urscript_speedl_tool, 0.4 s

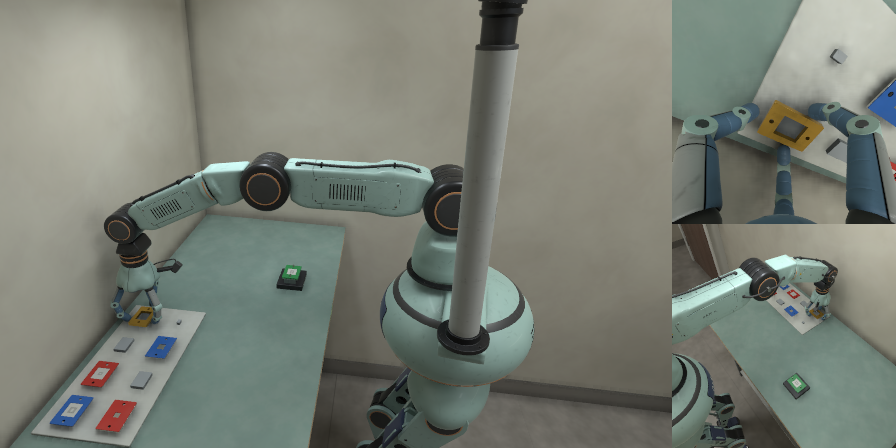R -443 715 845, 1 100 -1, -9 -1 -100, 64, tips 0 -40 146, 34 20 146, -35 20 146. Base. Camera 739, 2 46 89, 100 -5 0

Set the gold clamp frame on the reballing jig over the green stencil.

speedl(in_tool([0.000, 0.000, 0.000, 0.00, 0.00, 0.00]), a=5)
rq_move(167)
set_thumb([0.000, 0.020, 0.000])
set_index([-0.015, -0.008, 0.000])
set_middle([0.016, -0.009, 0.000])
set_base([0.000, 0.000, 0.000])
